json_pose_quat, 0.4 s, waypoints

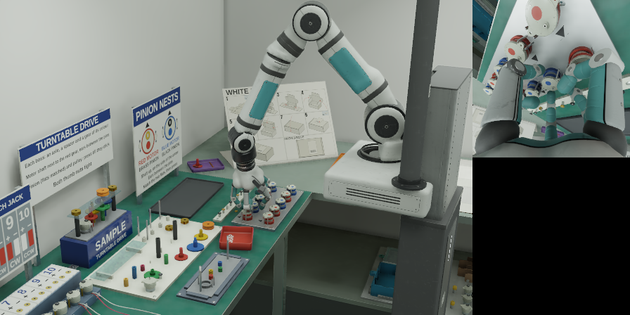R 449 62 36, -4 -28 -96, 100 -5 -2, 43, tips 0 -30 146, 26 -8 109, 17 24 147, -17 24 147, -26 -8 109. Camera -348 1736 885, 43 -83 -35, -89 -46 0
{"arm": {"position": [0.449, 0.062, 0.036], "rotation": [0.089, 0.718, 0.682, -0.109], "gripper": 0.043, "thumb": [0.000, -0.030, 0.146], "index": [0.026, -0.008, 0.109], "middle": [0.017, 0.024, 0.147], "ring": [-0.017, 0.024, 0.147], "little": [-0.026, -0.008, 0.109]}}

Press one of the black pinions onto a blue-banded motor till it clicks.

{"arm": {"position": [0.450, 0.061, 0.045], "gripper": 0.041, "thumb": [0.000, -0.029, 0.147], "middle": [0.017, 0.023, 0.147], "ring": [-0.017, 0.023, 0.146]}}
